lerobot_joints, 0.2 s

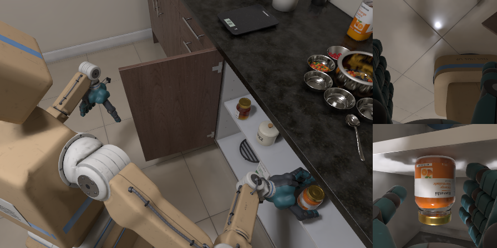R joints -14 60 95 -10 -61 8, 404 -789 589, 37 -81 -45, 91 42 0, 95, tips 0 -62 180, 43 59 184, 14 59 184, -14 59 184, -43 59 184. L joints 28 10 91 12 -116 99, 504 241 494, -12 0 -99, 0 -100 0, 156, tips 0 97 180, 43 -93 183, 14 -93 183, -14 -93 183, -43 -93 183. Torso joints 262. Camera -110 -536 1543, 55 26 -80, 40 -92 -2
{"right_j1.pos": -13.6, "right_j2.pos": 60.5, "right_j3.pos": 95.5, "right_j4.pos": -9.8, "right_j5.pos": -60.7, "right_j6.pos": 8.4, "right_grip.pos": 61, "right_thumb_x.pos": 0.0, "right_thumb_y.pos": -62.0, "right_thumb_z.pos": 180.5, "right_index_x.pos": 42.7, "right_index_y.pos": 59.0, "right_index_z.pos": 183.5, "right_middle_x.pos": 14.2, "right_middle_y.pos": 59.0, "right_middle_z.pos": 183.5, "right_ring_x.pos": -14.2, "right_ring_y.pos": 59.0, "right_ring_z.pos": 183.5, "right_little_x.pos": -42.7, "right_little_y.pos": 59.0, "right_little_z.pos": 183.5, "left_j1.pos": 28.3, "left_j2.pos": 9.9, "left_j3.pos": 91.0, "left_j4.pos": 12.0, "left_j5.pos": -115.6, "left_j6.pos": 99.1, "left_grip.pos": 100, "left_thumb_x.pos": 0.0, "left_thumb_y.pos": 96.6, "left_thumb_z.pos": 180.2, "left_index_x.pos": 42.7, "left_index_y.pos": -93.4, "left_index_z.pos": 183.4, "left_middle_x.pos": 14.2, "left_middle_y.pos": -93.4, "left_middle_z.pos": 183.4, "left_ring_x.pos": -14.2, "left_ring_y.pos": -93.4, "left_ring_z.pos": 183.4, "left_little_x.pos": -42.7, "left_little_y.pos": -93.4, "left_little_z.pos": 183.4, "t1.pos": 261.6}

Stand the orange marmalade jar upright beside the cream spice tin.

{"right_j1.pos": -13.6, "right_j2.pos": 60.5, "right_j3.pos": 95.5, "right_j4.pos": -9.7, "right_j5.pos": -60.6, "right_j6.pos": 8.4, "right_grip.pos": 59, "right_thumb_x.pos": 0.0, "right_thumb_y.pos": -60.0, "right_thumb_z.pos": 180.5, "right_index_x.pos": 42.7, "right_index_y.pos": 56.0, "right_index_z.pos": 183.5, "right_middle_x.pos": 14.2, "right_middle_y.pos": 56.0, "right_middle_z.pos": 183.5, "right_ring_x.pos": -14.2, "right_ring_y.pos": 56.0, "right_ring_z.pos": 183.5, "right_little_x.pos": -42.7, "right_little_y.pos": 56.0, "right_little_z.pos": 183.5, "left_j1.pos": 28.3, "left_j2.pos": 9.9, "left_j3.pos": 91.0, "left_j4.pos": 12.0, "left_j5.pos": -115.6, "left_j6.pos": 99.1, "left_grip.pos": 100, "left_thumb_x.pos": 0.0, "left_thumb_y.pos": 96.6, "left_thumb_z.pos": 180.2, "left_index_x.pos": 42.7, "left_index_y.pos": -93.4, "left_index_z.pos": 183.4, "left_middle_x.pos": 14.2, "left_middle_y.pos": -93.4, "left_middle_z.pos": 183.4, "left_ring_x.pos": -14.2, "left_ring_y.pos": -93.4, "left_ring_z.pos": 183.4, "left_little_x.pos": -42.7, "left_little_y.pos": -93.4, "left_little_z.pos": 183.4, "t1.pos": 261.6}
